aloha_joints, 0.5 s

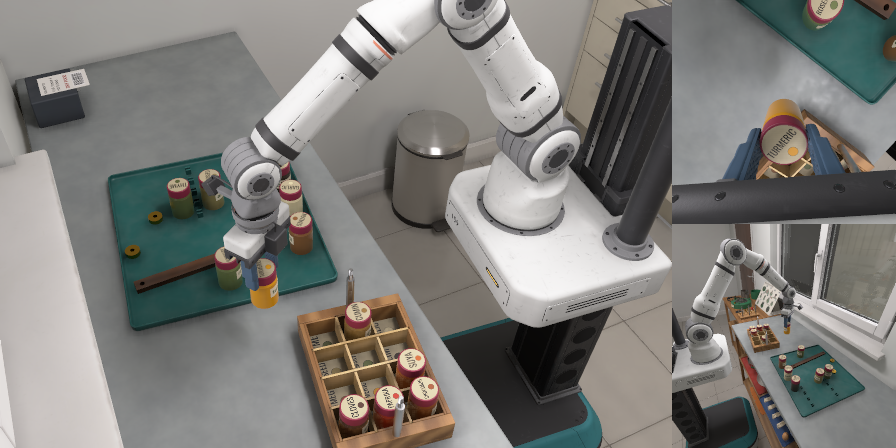R joints -7 28 103 0 49 57, 581 59 189, 0 0 -100, -77 -64 0, 44. Torso joints 537. Base. Camera 714 812 1071, -23 -66 -71, -95 32 0
[-0.114, 0.481, 1.798, -0.006, 0.863, 0.993, 0.40, 0.537, 0.000, 0.000, 0.000]

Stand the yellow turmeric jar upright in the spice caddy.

[-0.344, 0.376, 1.998, -0.006, 0.769, 1.216, 0.33, 0.538, 0.000, 0.000, 0.000]
